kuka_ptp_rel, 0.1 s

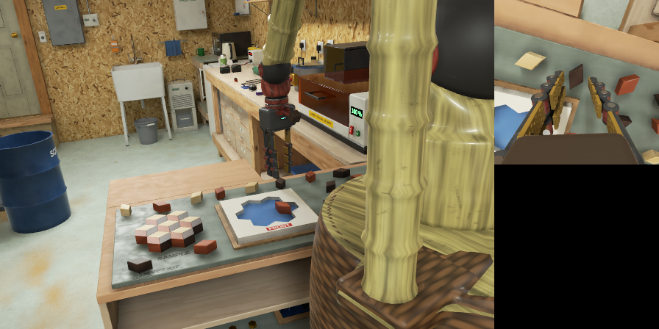R joints 18 40 27 76 0 37 -17, 654 -196 71, 0 0 -100, -1 -100 0, 38. Torso joints 389. Base. Camera -221 449 499, 80 -49 -35, -55 -83 -7

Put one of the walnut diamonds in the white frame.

PTP_REL {A1 0.01, A2 0.51, A3 0.12, A4 -0.26, A5 0.00, A6 -0.36, A7 0.00}
GRIP(38.2)
